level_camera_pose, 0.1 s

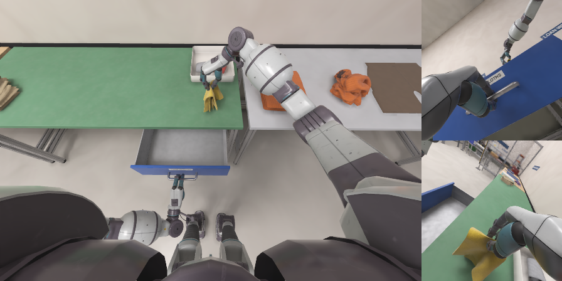R 2 553 610, -2 100 1, -100 -2 4, 0, tips 24 51 151, 33 72 155, 6 71 154. L -171 839 189, 1 37 93, 0 93 -37, 0, tips 22 -51 152, 30 -63 154, 7 -57 151. Base. Head 0 63. Camera 1514, 0 89 45, 100 0 0
R500638403498600501400498504000t500500500i500500500m500500500 L457710297501537593500593463000t500500500i500500500m500500500 B500500500 E500500

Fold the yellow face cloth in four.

R501637403498600501400498504000t502527488i496478490m500491496 L457709297501538593500593462000t505471486i498519491m499504498
